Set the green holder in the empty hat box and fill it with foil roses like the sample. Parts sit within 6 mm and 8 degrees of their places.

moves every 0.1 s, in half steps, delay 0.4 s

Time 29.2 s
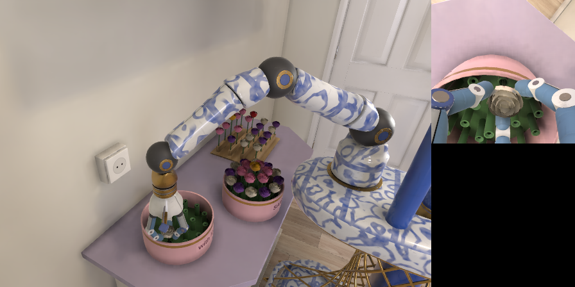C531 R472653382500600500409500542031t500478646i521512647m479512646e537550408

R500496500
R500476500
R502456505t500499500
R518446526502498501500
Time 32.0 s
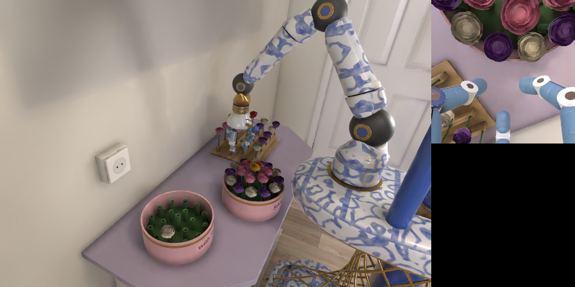C531 R528640480499600500400499494043t500470646i526514647m474515646e580519458

R543512603503486499500
R543514603500486500500
R542514605500486500500
R540516604502488501500
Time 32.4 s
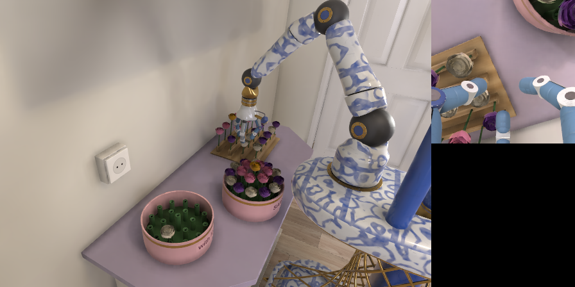C531 R538642502499600500401499483043t500470646i526514647m474515646e586523468

R537518596502490501500
R531520579502494501500
R520518558
R510510530
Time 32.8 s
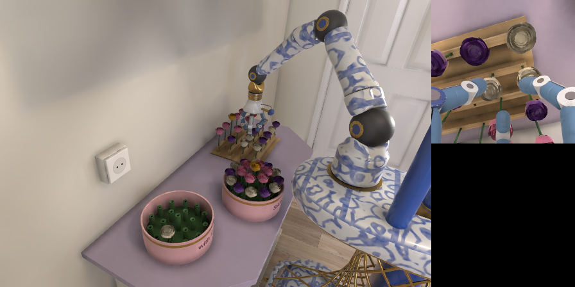C531 R547644521500600499403500474043t500470646i526514647m474515646e592531479

R503504510
hold
hold
hold
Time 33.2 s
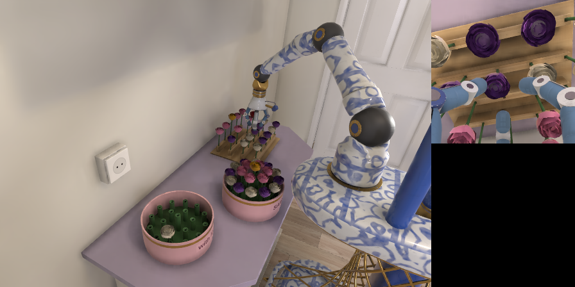C531 R554649541500600499405499468043t500470646i526514647m474515646e595540488

hold
hold
hold
hold
R500516500
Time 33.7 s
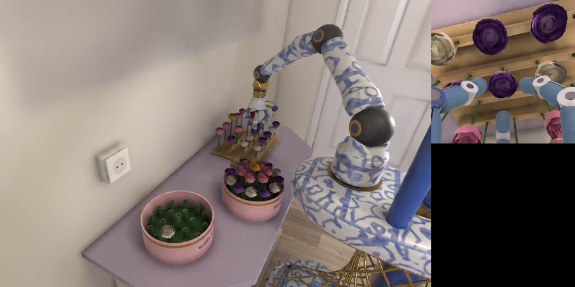C531 R555649542499600500405500468043t500470646i526514647m474515646e595541488

R502530501
R502536501
R500532500t500502500i497499500m502499500
R500522500t500504500i496498500m504498500
R500512500i496498500
Rt500504500i496498500m504498500
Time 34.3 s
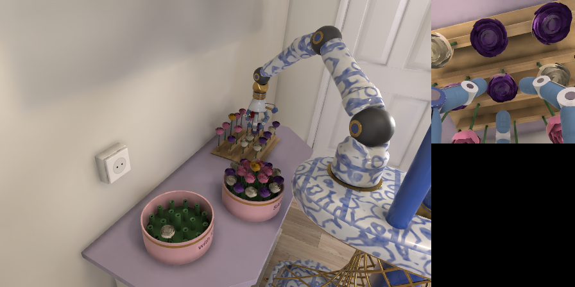C531 R555652542499600500405499468043t500470646i526514647m474515646e595543489

Rt500504500i496498500m504498500
Rt500504500i496498500m504498500
Rt500501500i498499499m502499499
R500496500t500503498i494496497m506496497
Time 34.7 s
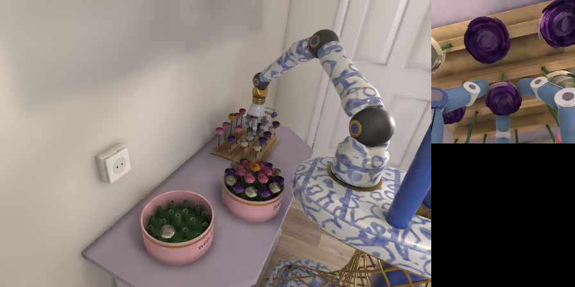C531 R555657542499600500405500468037t500474646i523513647m477513646e594545491

R500484500
R501464498i495497498m505497498
R501434498
R500410500
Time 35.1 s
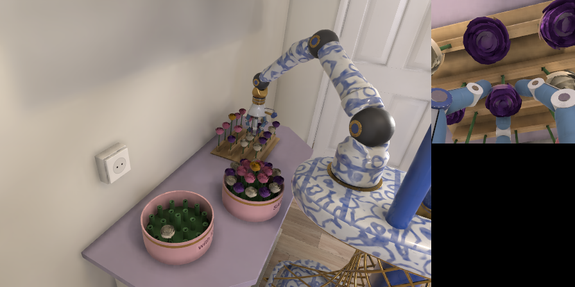C531 R555657542499600500405500468033t500476647i521512647m479512647e594545491

R497406497
R490414487e513462473
R474432464
R455450439
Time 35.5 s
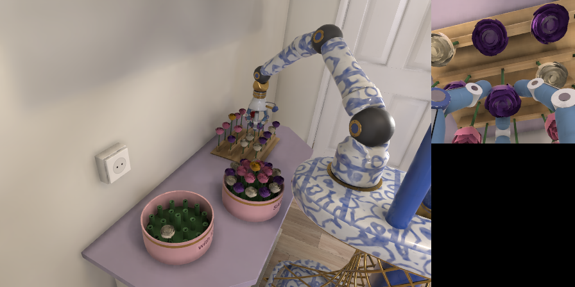C531 R555647542499600500405500468031t500476646i520511646m480511646e595541488

R441466421500498500500
R435476414
R435482410498498499500
R435484408
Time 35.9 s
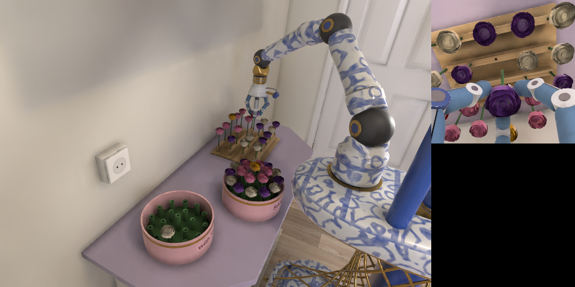C531 R552632538499600501405500468031t500476646i520511646m480511646e597532482

R435488408498498499500
R436490406
R438494407
R438494407498498499500
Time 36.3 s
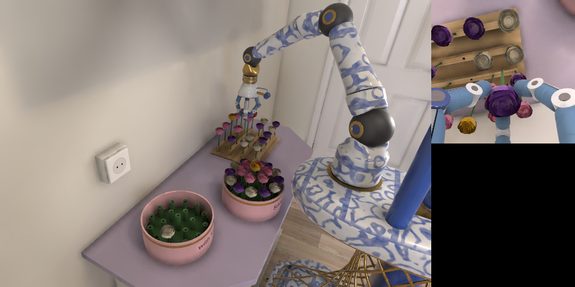C531 R538626519500600501406500467030t500476646i520511646m480511646e592525473

R439496405
R439496405499498502500
R441498404499498502500
R441498404
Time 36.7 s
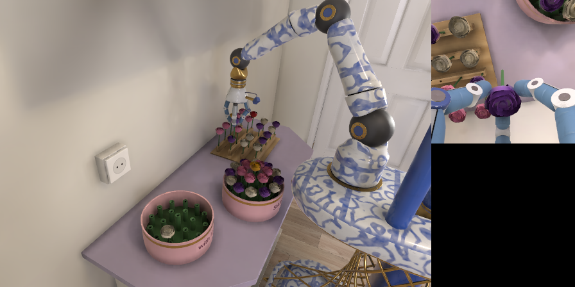C531 R524624499500600501406500466030t500476646i520511646m480511646e585521465

R441500404498498499500e463506479
R442502402e463508479
R444502402500498500500
R446502403
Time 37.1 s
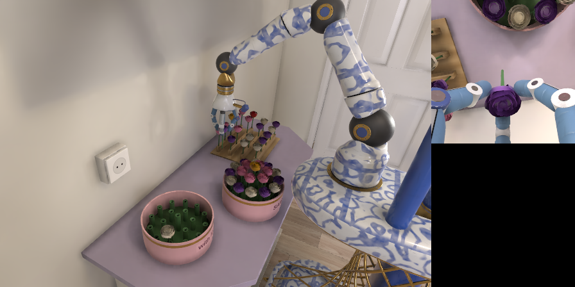C531 R511624479500600501406500465030t500476646i520511646m480511646e578520458

R446502403499498502500
R447504401
R447506400500498500500
R447506400500498500500
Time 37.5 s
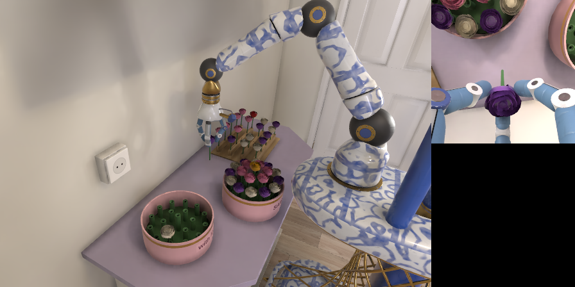C531 R499624459501600501407501464030t500476646i520511646m480511646e569521452

R449506400
R451508401497498501500
R452510399
R451510401499498502500
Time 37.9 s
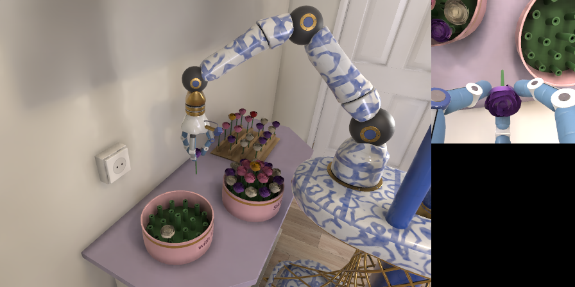C531 R487625438501600501407501463030t500476645i520511646m480511646e560525444

R454512400
R454514398499498502500
R455518401i496497498m504499499
R458522406500498500500
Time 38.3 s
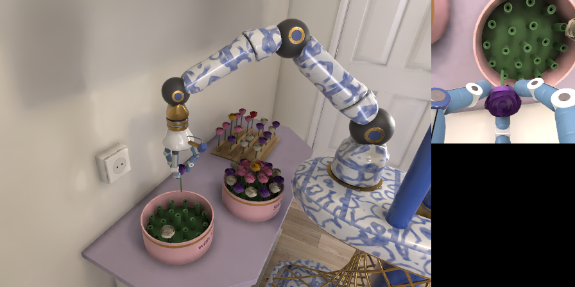C531 R476627417501600500408501462030t500476645i520511646m480511646e550532435

R468528429
R481532456
R492520482
R498506495t500501500i497499499m502499499
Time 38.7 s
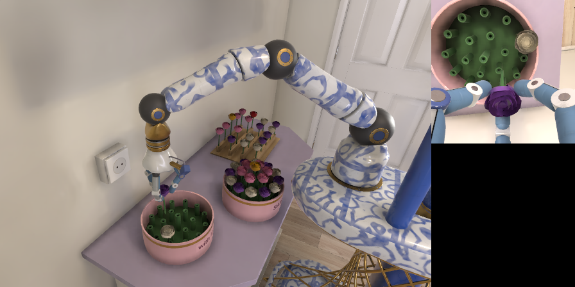C531 R466630396501600500408501461030t500476645i520511646m480511646e540543422

R500500500499500502500
hold
Rt500502500
R500502500
